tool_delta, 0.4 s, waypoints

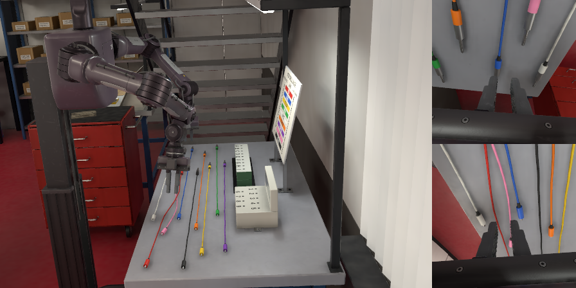R -191 688 1551, -11 94 -31, 98 6 -18, 18. L -170 700 2197, -1 92 40, -100 0 -3, 19. Base. Camera 1630, -2 32 95, 100 5 0

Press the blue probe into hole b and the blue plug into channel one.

R512517515487487485500 L501500510502498503500 B500500500
